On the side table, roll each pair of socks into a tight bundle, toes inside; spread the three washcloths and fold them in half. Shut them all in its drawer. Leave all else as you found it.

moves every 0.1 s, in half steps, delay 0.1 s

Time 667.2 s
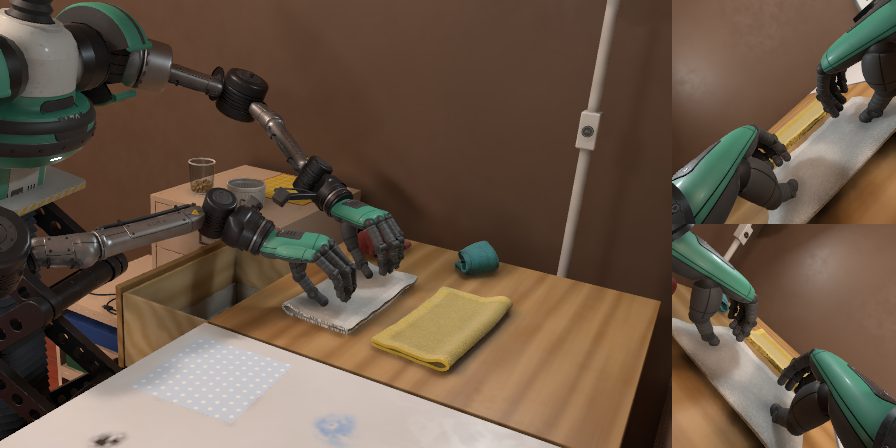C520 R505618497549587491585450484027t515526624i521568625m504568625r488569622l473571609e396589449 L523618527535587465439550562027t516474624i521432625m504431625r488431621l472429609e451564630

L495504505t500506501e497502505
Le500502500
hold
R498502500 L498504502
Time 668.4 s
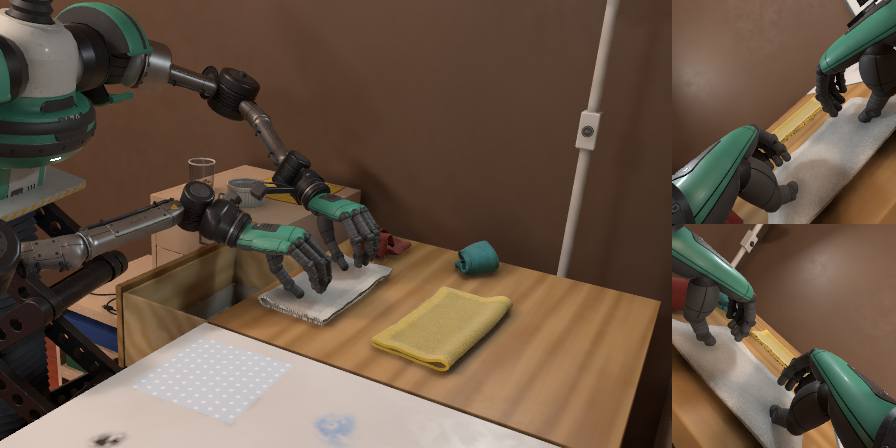C520 R495618503549586491585450484028t515525624i521568625m504568625r488569622l473571609e392592448 L513617534536587465439550562029t515475624i521432625m504431625r488431621l472429609e446565638

R470502519 L470504519t501505501e483496523
R472502518 L470504519e483494523
R472502518 L471504521e481498523
R472502518 L470504519498500502500e481500523
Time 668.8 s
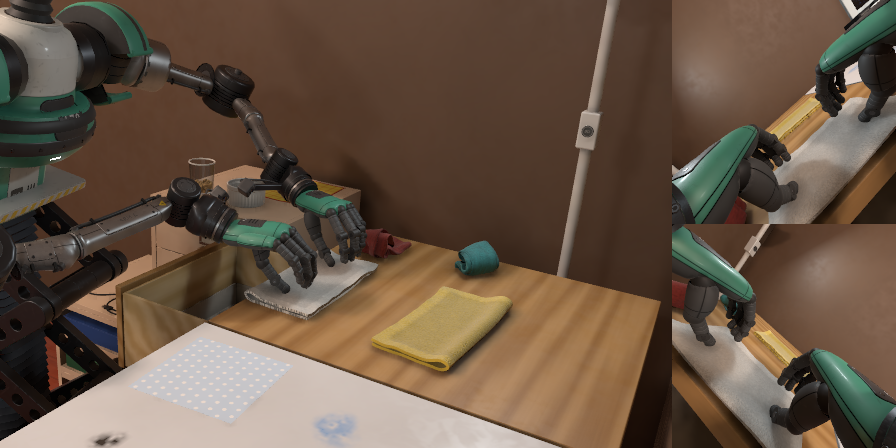C520 R489618507549586491585450484028t515525625i521568625m504568625r488569622l473571609e390593449 L507617537536587465440550562029t515475624i521432625m504431625r488431621l472429609e442565643

R472502518 L470502519
R474502516e496502499 L472502518
R483502511 L481504511
L493504505t500504501
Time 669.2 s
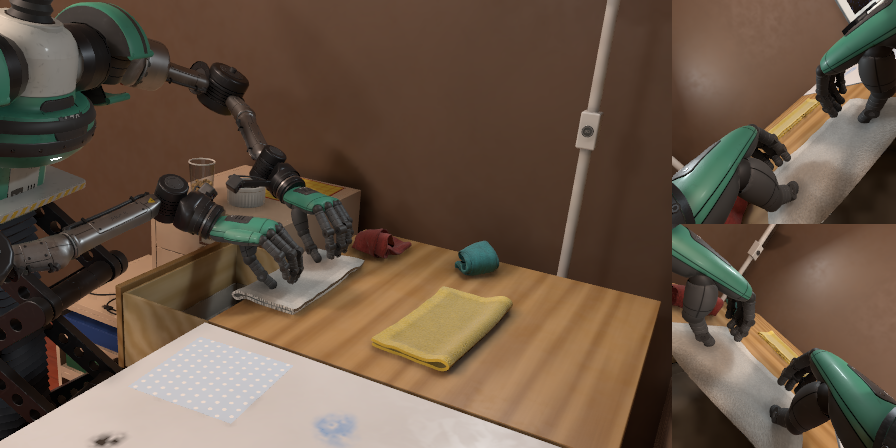C520 R484618510549586491585450484028t515525625i521568625m504568625r488569622l473571609e389594449 L501617541535587464439550562029t515475624i521432625m504431625r488431621l472429609e438564648

R498502502t500496500
Rt500497500
hold
R498496500 L498498500
R496488501500500498500 L496490503498500498500
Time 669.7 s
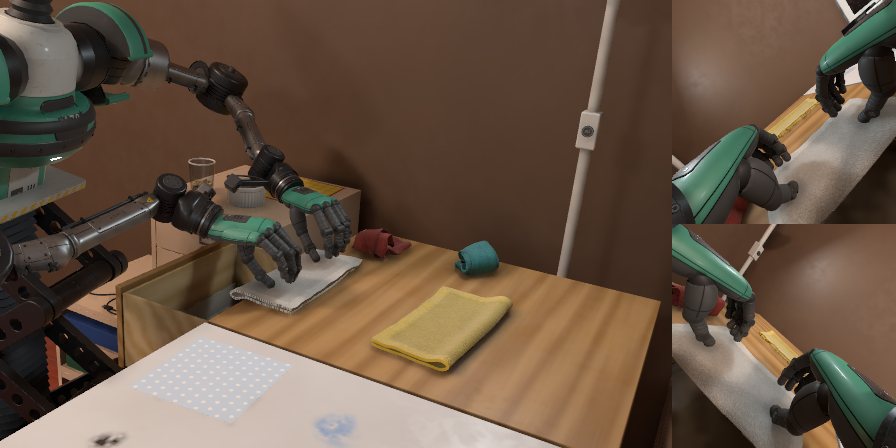C520 R484618510549587491585450484028t515525624i521568625m504568625r488569622l473571609e389594449 L501617541535587464439550562028t515475625i521432625m504431625r488431621l472429609e438564649

R496480501499500494500 L494482503497500496500
R494476501499500494500t501499500 L495478505497500496500
R487480506499500492500t500501500i500501500m500501500r500501500l500501500 L487482508495500495500t500499499i500499500m500499500r500499500l500499500
R473488512498500488500t500502500 L476492516491500491500t500497499
